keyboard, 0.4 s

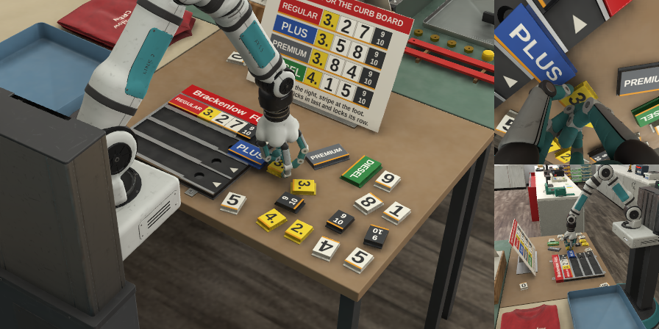R 77 1244 1536, 6 100 6, 81 -1 -59, 47, tips 0 -22 147, -20 7 93, 19 30 147, -20 30 147, 13 4 121. Base. Camera 1280, 0 63 78, 100 0 0

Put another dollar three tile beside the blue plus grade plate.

> a29 w21 x15
